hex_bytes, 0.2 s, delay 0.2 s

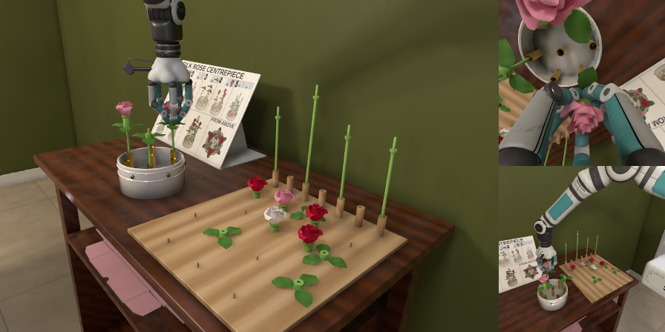R -191 242 924, 0 100 1, 79 -1 61, 8, tips 0 -11 145, 12 -3 145, 8 10 145, -7 10 146, -11 -3 145. Base. Camera 418, 1 37 93, 100 -3 0

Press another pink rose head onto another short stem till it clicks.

7FC7FE7EB8167FD800CFF8007F381380D7F481980680C8177F28128207EE7FE820800800800
